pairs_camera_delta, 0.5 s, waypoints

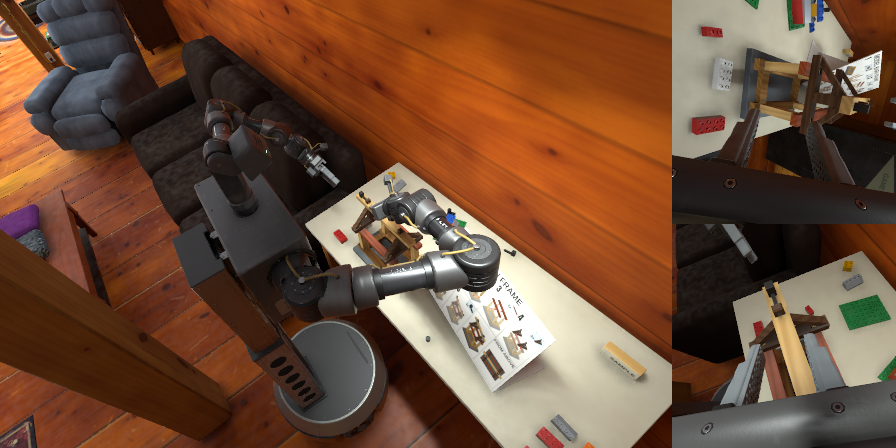R 147 -62 1321, -20 -8 98, 89 -44 14, 41. L -4 -164 1561, 73 68 3, 12 -9 -99, 49. Base. Camera 2105, -19 -61 -77

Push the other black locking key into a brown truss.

R: position x=+109 y=+153 z=-94 rotation rx=+7.4 ry=+5.2 rz=+15.1 | L: position x=-1 y=+0 z=+0 | base forward=+0 left=+0 turn_left=+0.0
